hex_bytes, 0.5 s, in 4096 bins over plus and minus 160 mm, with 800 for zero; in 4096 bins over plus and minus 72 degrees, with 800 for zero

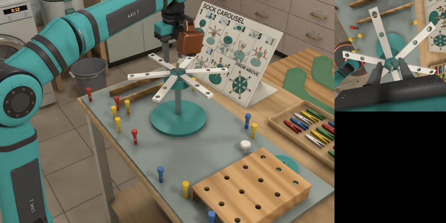R 6 550 1016, 0 100 0, 86 0 52, 44. Camera 807, -2 61 79, 100 3 0

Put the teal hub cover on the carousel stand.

245AFD8E1802805A559A3
